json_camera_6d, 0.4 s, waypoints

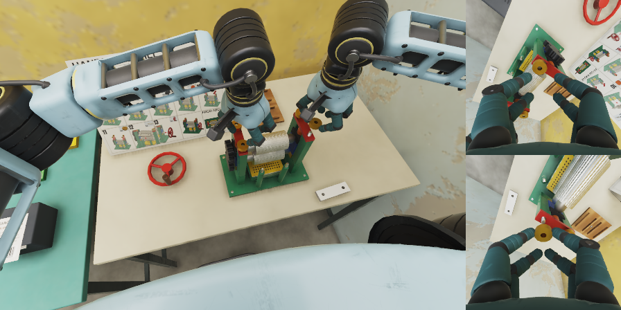R 200 -87 500, 14 36 92, -72 -60 34, 22, tips 19 -19 131, 19 19 132, -19 9 128, -19 -9 128. L 29 -57 477, 8 33 94, -77 -58 26, 32, tips 18 24 131, 19 -25 131, -19 -23 131, -19 24 131. Base. Camera 649, 0 -50 -87
{"right": {"position": [0.200, -0.087, 0.500], "rotation": [-0.675, 0.718, -0.172, -0.724, -0.598, 0.344], "gripper": 0.022, "thumb": [0.019, -0.019, 0.131], "index": [0.019, 0.019, 0.132], "middle": [-0.019, 0.009, 0.128], "ring": [-0.019, -0.009, 0.128]}, "left": {"position": [0.029, -0.057, 0.477], "rotation": [-0.632, 0.747, -0.206, -0.771, -0.580, 0.263], "gripper": 0.032, "thumb": [0.018, 0.024, 0.131], "index": [0.019, -0.025, 0.131], "middle": [-0.019, -0.023, 0.131], "ring": [-0.019, 0.024, 0.131]}, "base": [0.000, 0.000, 0.000]}

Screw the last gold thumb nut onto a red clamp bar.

{"right": {"position": [0.200, -0.087, 0.500], "rotation": [-0.675, 0.717, -0.172, -0.724, -0.598, 0.344], "gripper": 0.007, "thumb": [0.019, -0.012, 0.129], "index": [0.019, 0.007, 0.127], "middle": [-0.019, 0.010, 0.129], "ring": [-0.019, -0.009, 0.128]}, "left": {"position": [0.030, -0.051, 0.487], "rotation": [-0.419, 0.871, -0.259, -0.904, -0.371, 0.214], "gripper": 0.032, "thumb": [0.018, 0.024, 0.131], "index": [0.019, -0.025, 0.131], "middle": [-0.019, -0.023, 0.131], "ring": [-0.019, 0.024, 0.131]}, "base": [0.000, 0.000, 0.000]}
